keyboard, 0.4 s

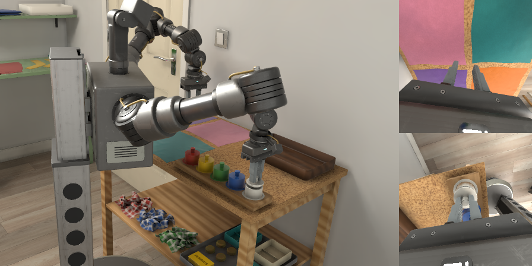R 214 595 1160, 0 100 0, -75 0 -66, 17. L 2 547 1744, 0 100 0, -89 0 -45, 34. Base. Camera 687, 2 36 93, 100 -6 0

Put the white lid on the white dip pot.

R> f4 q1 x3
